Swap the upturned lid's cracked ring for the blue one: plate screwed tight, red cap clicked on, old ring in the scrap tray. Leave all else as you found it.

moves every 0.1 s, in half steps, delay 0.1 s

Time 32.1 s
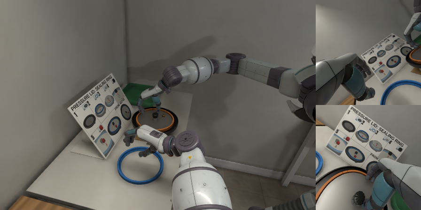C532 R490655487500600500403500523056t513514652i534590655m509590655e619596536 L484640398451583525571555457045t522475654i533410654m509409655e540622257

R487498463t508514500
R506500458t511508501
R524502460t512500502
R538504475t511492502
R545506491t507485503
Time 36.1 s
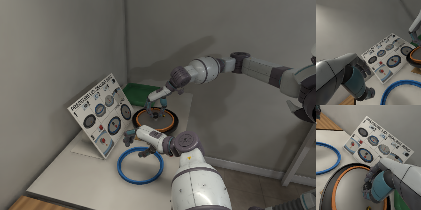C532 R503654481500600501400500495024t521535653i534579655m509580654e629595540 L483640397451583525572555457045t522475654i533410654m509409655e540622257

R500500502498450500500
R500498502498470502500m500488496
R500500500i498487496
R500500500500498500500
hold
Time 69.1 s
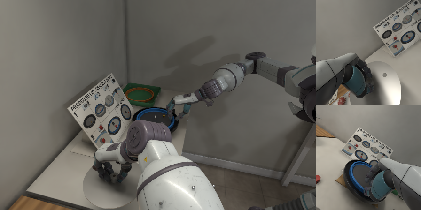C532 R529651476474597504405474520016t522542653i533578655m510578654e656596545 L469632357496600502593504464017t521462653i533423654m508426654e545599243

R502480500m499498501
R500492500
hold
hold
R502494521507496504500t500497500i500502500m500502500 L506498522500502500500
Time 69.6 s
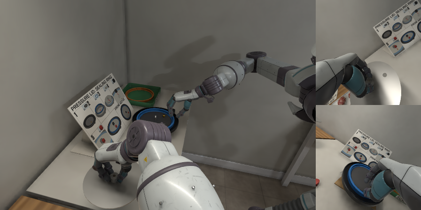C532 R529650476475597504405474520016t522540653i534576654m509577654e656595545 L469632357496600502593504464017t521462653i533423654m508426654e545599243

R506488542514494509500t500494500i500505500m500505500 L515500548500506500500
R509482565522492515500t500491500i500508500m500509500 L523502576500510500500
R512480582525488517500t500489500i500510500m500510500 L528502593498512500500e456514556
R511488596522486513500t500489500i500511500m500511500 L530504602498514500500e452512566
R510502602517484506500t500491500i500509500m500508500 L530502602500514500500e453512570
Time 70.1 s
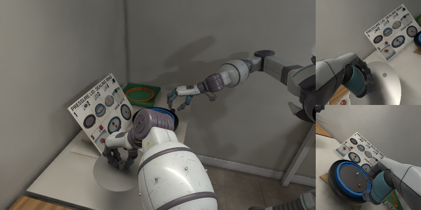C532 R531646498463591520408461503043t522527653i534589654m509590654e672591545 L476633380497600502589504454017t521462653i533423654m508426654e535603256

R506522601506484491500m500505500 L528506602500514500500e455514572
R503538596495486476500 L528504602502514500500e458514575
R499546584488488471500 L528504602502514500500e462514578
R498546571484490468500 L528504602500514500500e463512580
R497548565484490466500 L528504602500514500500e466510585
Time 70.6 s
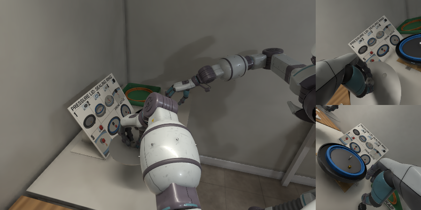C532 R532655519480597511402480494050t522523653i534593654m509593655e678589545 L482635404497600502583504444017t521462653i533423654m508426654e523606276

R498546561486490469500 L530502602502514500500e470512586
R498536549489492475500 L530504602502514500500e472508586
R502528533489496482500 L530506602500514500500e474504587
R500512518494498491500 L528500602502514500500
L531502600502514500500
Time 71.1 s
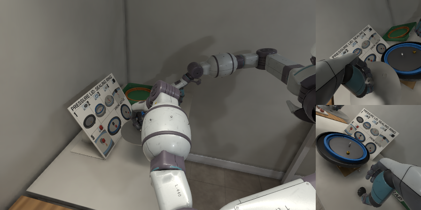C532 R532664529500600499401499488050t522523653i534593654m509593655e670590545 L490636433498600503575504434017t521462653i533423654m508426654e516608300

R502500500502500498500 L533504599502514502500
L531504600502514502500e490500590
L528504602500512500500e494496591
L528502602500512500500e498498591
L530502602502514500500e502500590
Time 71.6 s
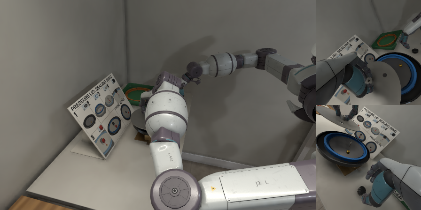C532 R532664529500600500401500488050t522523653i534593654m509593655e669589545 L498638460498600502566503425017t521462653i533423654m508426654e513609325

L529508598502514500500e505502585
L526520585502512500500e508508573
L519534565502510500500e510518553
L509544535e509524524
L502540509e508524502
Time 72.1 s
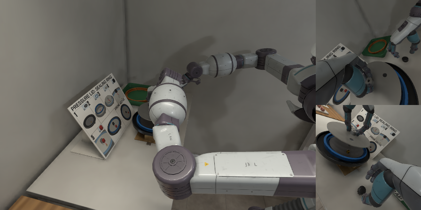C532 R533664530500600500401500488050t522523653i534593654m509593655e670590545 L504645480498600502558503419017t521462653i533423654m508426654e515612343

L499526496e504516493
hold
hold
hold
L500504500500498500500
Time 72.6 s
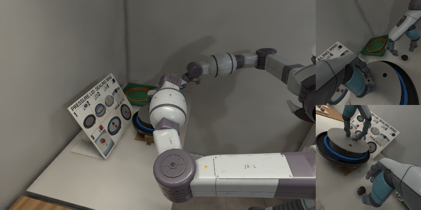C532 R533664529500600500401500488050t522523653i534593654m509593655e670590545 L504648480498600503558504419017t521462653i533423654m508426654e516614342

L498510500498498500500
L498514500498498498500
L500514500
L502514500
L500512500
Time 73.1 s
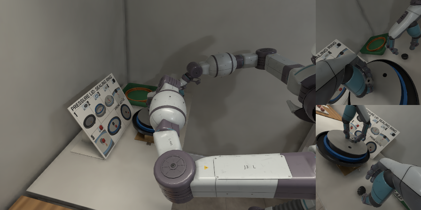C532 R533664529500600500401500488050t522523653i534593654m509593655e670590545 L503652480499600502559503420017t521462653i533423654m508426654e516616343

L500508500
hold
hold
L500506500
L502514502
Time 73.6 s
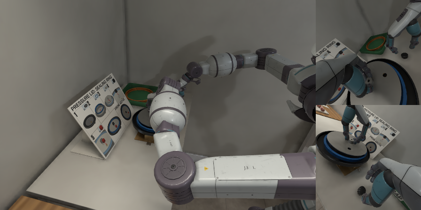C532 R533664529500600500401500488050t522523653i534593654m509593655e670590545 L503654480499600503559503420017t521462653i533423654m508426654e517617342

L502516502
L500516500
L502518502
L502522502
L502526502
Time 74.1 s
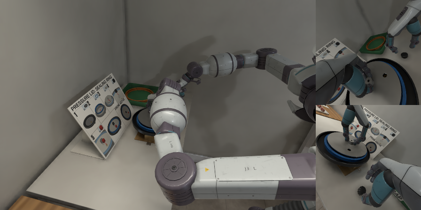C532 R533664529500600500401500488050t522523653i534593654m509593655e669590545 L504654480499600503559503420017t520462653i533423653m508426653e517617343

L500530502t503477493i499509498m500508497
L500532502
L500536502
L500536502
hold
hold
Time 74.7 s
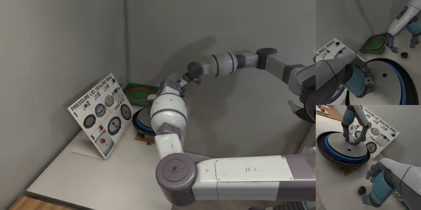C532 R533664529500600500401500488050t522523653i534593654m509593655e669590545 L504654480499600503559503420016t520461653i534423654m508426653e517618343

L500518502
L502504500e496492497
L504500501
hold
L504506501
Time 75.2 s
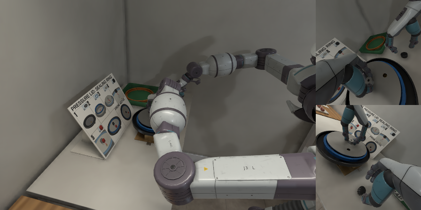C532 R532664529500600500401500488050t522523653i534593654m509593655e670590545 L504654480499600502559503420016t521461653i534422655m508425654e516617342

L502510500
L502514500
L502512502
L502512502
L502510502
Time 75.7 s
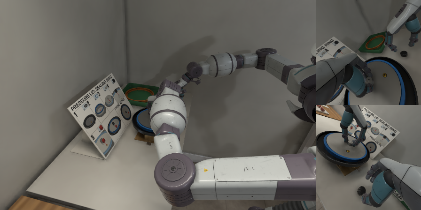C532 R532664529500600500401500488050t522523653i534593654m509593655e670590545 L504657480499600502559502420016t521460653i534422655m508425654e517618342

L502508502
L502508502
hold
hold
hold
R502524500 L500500502500502500500t502484495i498508497m500507496
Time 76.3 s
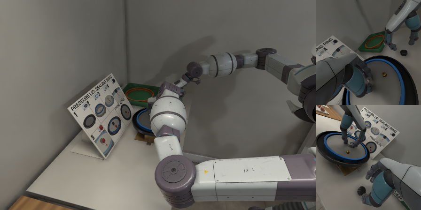C532 R533664529500600500401500488050t522523653i534593654m509593655e670590545 L504659480499600503559503420016t521460653i534422655m508425654e517619342

R502546498 Lt501495499i499503499m500502499
R502550498 L500498502t500501500i500499500m500499500
R500540500e492502500
R500534500 L500500500500498500500i500499500m500499500
R498528498 Lt500500499i500499500m500499500
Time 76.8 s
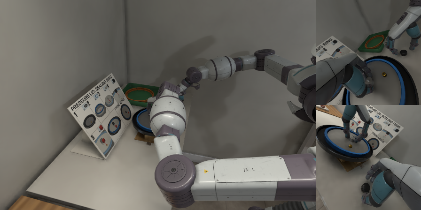C532 R533675529500600500401500488050t522523653i534593654m509593655e668591545 L504659480499600502559503419020t521463653i534421655m508424654e517619342

R500518498 Lt500502500i500497500m500497500
Lt500506500i500493500m500491500
Lt501510500i500490500m500486500
L500500500t501510500
Rt500502500i500499500m500499500 Lt501506500i499496500m501494500
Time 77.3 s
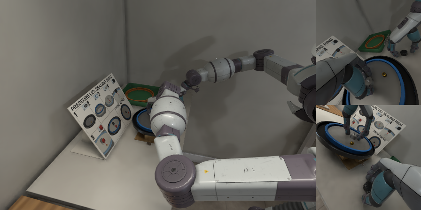C532 R533677529500600500401500488050t521523653i534593654m509593654e667592545 L504659480499600502560503420037t521470653i534412655m508413654e517619342

R500502502t500506500i500496500m500495500
R500500502500502502500
R500500500i500495500m500495500
R500500500500500500500t500504500i500496500m500495500
R500500500500498500500t500504500i500496500m500495500
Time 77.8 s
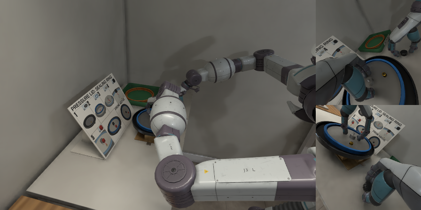C532 R533677529500600500401500489039t521528653i534588654m509587654e668592545 L504659480499600502559503420044t521474653i533410655m509409654e517619342

Ri500496500m500495500
Rt500504500i500496500m500495500
Rt500504500i500496500m500495500
Rt500504500i500496500m500495500
Rt500499500i500496500m500499500
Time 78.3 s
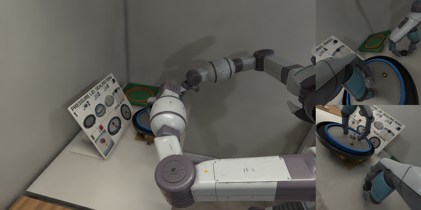C532 R533677529500600500401500488028t522533653i534582654m509580655e668592545 L504659480499600502560503420044t521474653i533410655m509409654e517619342

Ri500495500
Ri500495500
Rt500508498i500498499m500496498
Rt501517496i499496498m499492497
Rt501515497i499498499m499494498
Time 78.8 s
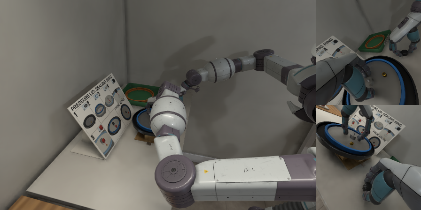C532 R533677529500600500401500488026t521533653i534579654m509579654e668592545 L504659480499600502560503420044t521474653i533410655m509409654e517619342

Ri499495499m499494498
R500498500t501515496i499493498m500492497 L500498500
R500480500t501516496i499492498m500491497 L500480500
R500454500t501517496i499492498 L500456498
R500424500 L495444476503498505500e488472477
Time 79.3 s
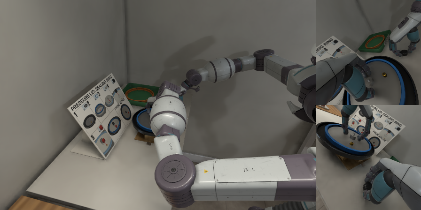C532 R533674529500600500401500488024t522534653i534579654m509579654e669591545 L504656480499600503559503420044t521474653i533410655m509409654e517617342

R500404498t501518495i499491497m500490496 L489448445506492509500e487478444
R494398489500492498500t502519495 L482462417510488512500e491494413
R483404474500482498500t502521494i498490497m499488496 L477480400511488515500e497508393
R471436460500474500500t502523494i498490497 L473492391511486515500e505516385
R467472451500466500500 L473496391511484515500e511516384
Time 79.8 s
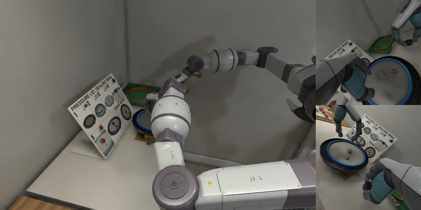C532 R530649524499600500403500477024t522534653i534579654m509578655e667587545 L499645458486598511566517427044t521474653i533410655m509409654e515617318

R464492446500462498500t502523493m500488495 L475494393511484516500e517512387
R466498446498462498500i498489497 L477494393511486516500e523512388
R464498446498462500500 L475492393511486516500e528514389
R464498446500462500500 L475494393511486516500e534510391
R464498444500462500500 L475494393511484516500e538506391
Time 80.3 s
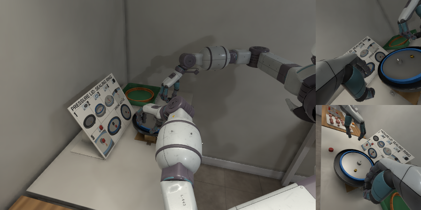C532 R520647509500600500417500444024t522535653i534579654m509578655e651588545 L491643429469593519571536440044t521474653i533410655m509409654e523620288

R464498446500462500500 L475494393513484515500e544504393
R466500446500462498500 L477494393513486515500e552504396
R464498446500462498500 L476494397511486516500e554502403
R464496446500462500500 L481494414509488514500e546496422
R464500446500462500500 L486500436506490509500
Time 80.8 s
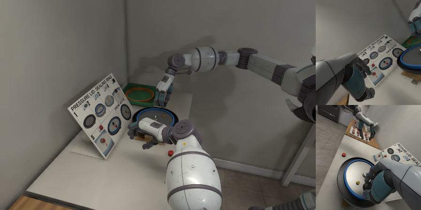C532 R511646494500600500443500418024t522535653i533579654m509578655e632590541 L485640402453585525572553454044t521474653i533410655m509409654e536620261

R466500448500464500500 L491500464503494505500
R467500451498466498500e427502475
R473508462500474498500 L498500500
R483520474500482500500
R494518489
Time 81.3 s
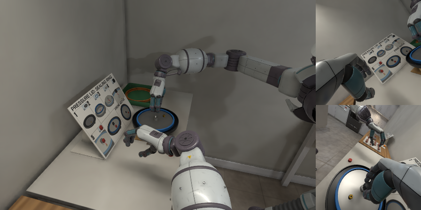C532 R504648483500600500466500406024t522535653i533579654m509578655e616592535 L483640397451584525572555457044t521474653i533410655m509409654e539620257

hold
hold
hold
R497510495
R493518494
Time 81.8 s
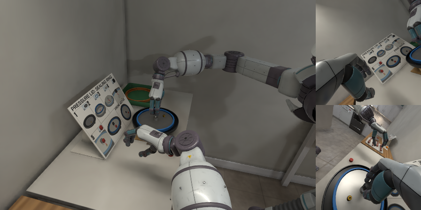C532 R503649482500600500468500405024t522535653i533579654m509578655e616593535 L484640397451584524572555457044t521474653i533410655m509409654e539620257

R495518497
R498514500
R502514500
R502514500
R500510500
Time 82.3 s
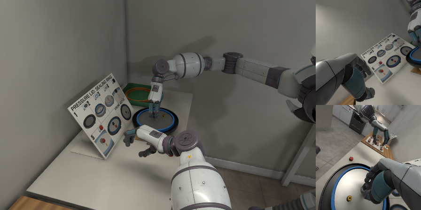C532 R503654481500600500468500405024t522535653i534579654m509579655e615595534 L484640397451584524572555457044t521474653i533410655m509409654e539620257

hold
hold
R500504502500514500500
R500504502500532500500e526492511
R500504500500554500500
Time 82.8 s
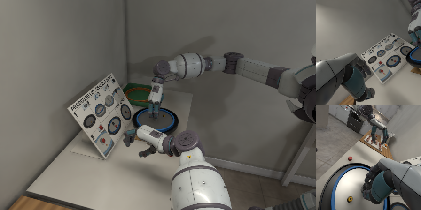C532 R503654481500600500457500410024t522534653i533578654m509578654e618595536 L484640397451584524572555457044t521474653i533410655m509409654e539620257

R502504500500570500500e549478520
R502504500500572500500
R502504500500570502500
R502504500500566502500e527480509
R502504498500564502500
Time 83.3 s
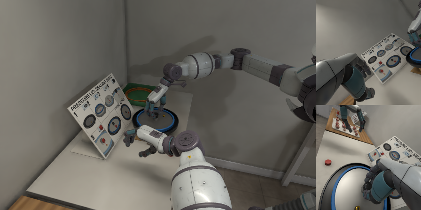C532 R503654481500600500412500453024t521534653i533578654m509578654e628589540 L484640397451584524572555457044t521474653i533410655m509409654e539620257

R502504498500566500500e508508502
R500504498500568500500
R500502498500548502500
R500502498502520502500
hold
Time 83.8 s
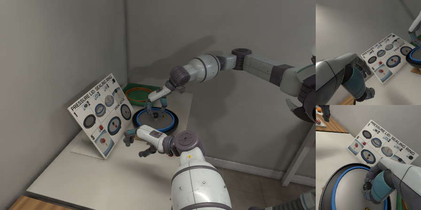C532 R503654481499600500400499497024t521534653i533578654m509578654e629590540 L484640397451584524572555457044t521474653i533410655m509409654e539620257

hold
R500500500500502498500t502515496i499493498m499492497
Rt500504499i500498499m500498499
Rt500499500i500501500m500501500
R498500502
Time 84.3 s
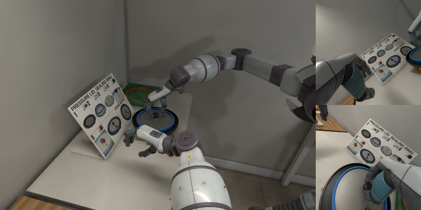C532 R502654481500600500400500498026t521533653i534579654m509579654e629590540 L484640397451584524572555457044t521474653i533410655m509409654e539620257

R484502501500498500500t500499500i500501500m500501500
R470504498i500501500m500501500
R468504487t500500499i500504500m500504500
R472504476t501500499i500508500m500508500
R468504477t503504499i500509500m500509500
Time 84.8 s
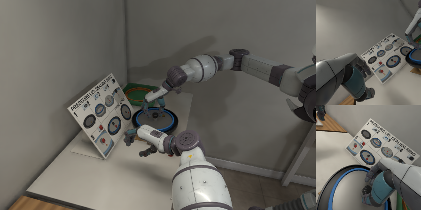C532 R497654478501600500400501497049t519516654i534585654m509585654e623591538 L484640398451584524572555457044t521474653i533410655m509409654e539620257

R458504483t504508499
R455502501t502513499
R458502516t497516498
R471502533t494514498
R488502538t492508499
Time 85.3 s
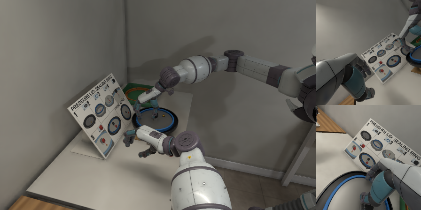C532 R488655479501600500400501498039t526530652i534590654m509590654e616592535 L483640397451584524572555457044t521474653i533410655m509409654e539620257

R509500536t493502500e519496508
R525500529t494497501e528494512
R533500517t496493501e538492516
R540502506t498490502e536498513
R537502489t501488502e529502510
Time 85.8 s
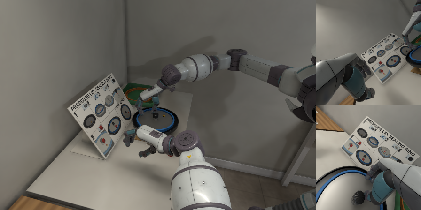C532 R494654486500600500400500497035t516534651i534590654m509590654e623591538 L484640398451584524572555457044t521474653i533410655m509409654e539620257

R531502476t504487502e515502505
R517502465t507489502e500502500
R502500462t508492502e487502495
R482500466t509497501e471500490
R469502473t510504500
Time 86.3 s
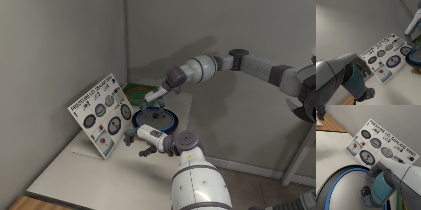C532 R497654479500600500400500497057t518513654i534590654m509590654e623591538 L484640398451584524572555457044t521474653i533410655m509409654e539620257

R460502488t508510500
R456500503t504515499
R463500521t498519499
R475502534t495517499
R494502538t492510499
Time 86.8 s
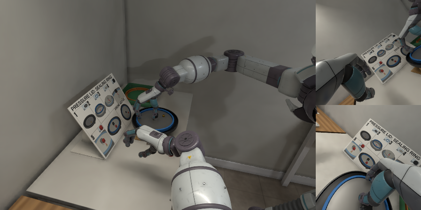C532 R488654480500600500400500498042t530527653i534590654m509590654e616592535 L483640397451584524572555457044t521474653i533410655m509409654e539620257

R513502535t491503499
R529502528t490498500
R538502516t491493501
R541502500t495489502e536492513
R538502485t499487502
